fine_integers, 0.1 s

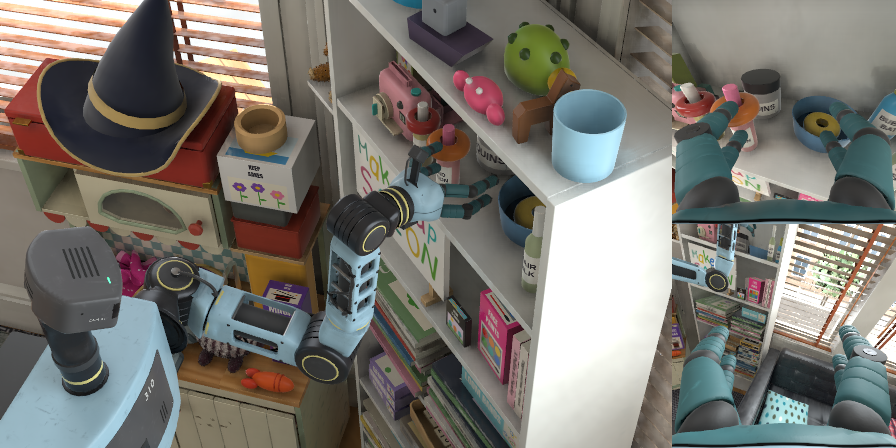R 324 -338 1405, 56 82 -11, 82 -52 26, 112, tips 19 -66 131, 19 66 131, -19 66 131, -19 -66 131. L 494 437 1577, 47 85 -24, 87 -49 0, 95, tips 19 55 131, 19 -56 131, -19 -51 131, -19 51 132. Camera 735 -711 2695, -25 65 -72, 95 30 -6
32354,-33815,140452,-16634,-11941,-17211,11170,1859,-6584,13116,1857,6568,13122,-1857,6568,13122,-1857,-6568,13122,49388,43714,157702,-17872,-10543,-14047,9488,1857,5549,13104,1857,-5560,13110,-1857,-5089,13145,-1857,5115,13167

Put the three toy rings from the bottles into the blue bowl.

32358,-33847,140459,-16623,-11915,-17227,11170,1859,-6583,13117,1857,6567,13123,-1857,6567,13123,-1857,-6567,13123,45608,45240,158213,-15496,-11146,-13665,9562,1857,5560,13102,1857,-5626,13095,-1857,-5114,13143,-1857,5139,13164
